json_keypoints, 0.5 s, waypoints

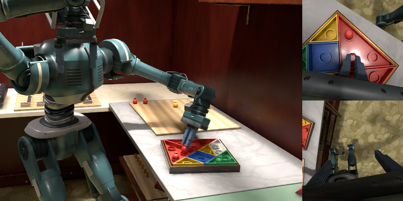R 356 -217 399, 0 0 -100, 0 -100 0, 110. L 486 199 64, -9 -42 -90, -97 23 -1, 11. Base. Camera 1242 -884 600, -63 73 -27, 75 66 3
{"right": {"points": [355.5, -217.1, 519.4, 355.5, -152.1, 399.4, 355.5, -282.1, 399.3]}, "left": {"points": [496.6, 249.6, 172.3, 470.4, 202.5, 63.9, 501.1, 195.4, 64.2]}, "base": [0.0, 0.0, 0.000]}

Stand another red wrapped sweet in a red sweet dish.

{"right": {"points": [355.4, -217.2, 519.4, 355.4, -152.2, 399.4, 355.4, -282.2, 399.4]}, "left": {"points": [496.8, 249.5, 162.3, 476.1, 201.2, 54.0, 495.8, 196.7, 54.1]}, "base": [0.1, -0.2, 0.000]}
